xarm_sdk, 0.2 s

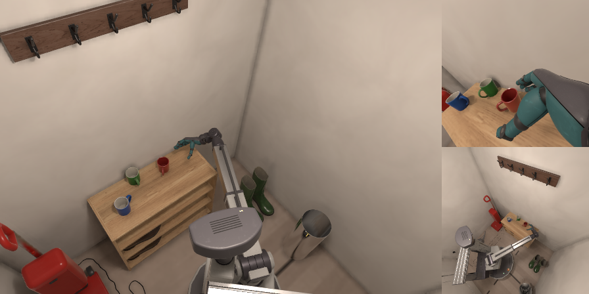R 676 451 800, -70 45 -56, 56 82 -5, 93, tips 15 -10 122, 21 103 119, 4 105 123, -13 105 119, -28 102 98. Camera -368 244 2267, 61 -1 -79, 10 -99 9
arm.set_servo_cartesian([675.9, 450.7, 799.8, -175.1, -56.1, 141.6])
arm.set_gripper_position(850)
arm.move_thumb(14.9, -9.8, 122.0)
arm.move_index(21.2, 103.4, 119.0)
arm.move_middle(4.0, 105.1, 122.9)
arm.move_ring(-12.5, 105.4, 119.4)
arm.move_little(-28.4, 101.5, 98.4)

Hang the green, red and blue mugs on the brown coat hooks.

arm.set_servo_cartesian([681.3, 485.5, 765.0, -178.6, -59.8, 142.6])
arm.move_thumb(14.8, -9.7, 122.0)
arm.move_index(21.3, 103.4, 119.1)
arm.move_ring(-12.6, 105.3, 119.5)
